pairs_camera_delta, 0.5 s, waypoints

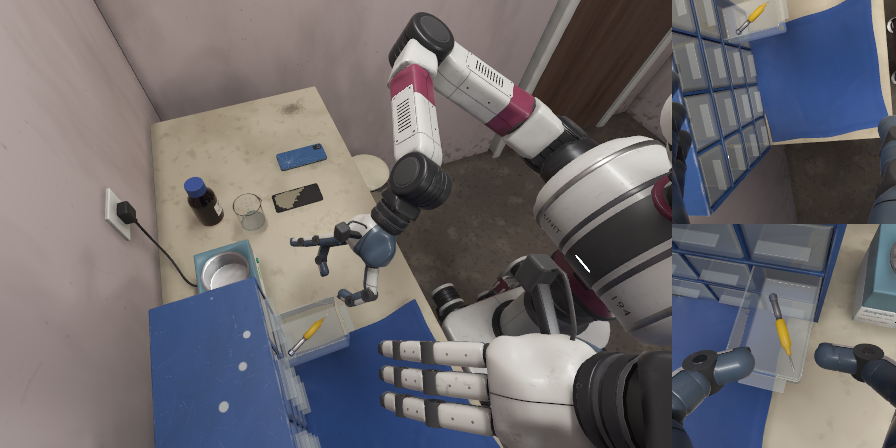R -9 108 597, -59 74 33, -58 -67 46, 36, tips 0 -27 129, 23 101 131, 0 26 130, -23 102 129. L 124 148 342, -28 27 92, 96 8 27, 126, tips 0 76 145, 23 -74 147, 0 -74 147, -23 -74 147. Camera 783, -2 -55 -83

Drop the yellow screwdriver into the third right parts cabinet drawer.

R: position x=+24 y=-28 z=-12 rotation rx=-0.1 ry=-0.5 rz=+0.3 grip=+15 thumb thumb_x=+0 thumb_y=-8 thumb_z=+2 index index_x=+0 index_y=+3 index_z=-3 middle middle_x=+0 middle_y=+7 middle_z=+2 ring ring_x=+0 ring_y=+0 ring_z=+0 | L: position x=+0 y=+0 z=+0
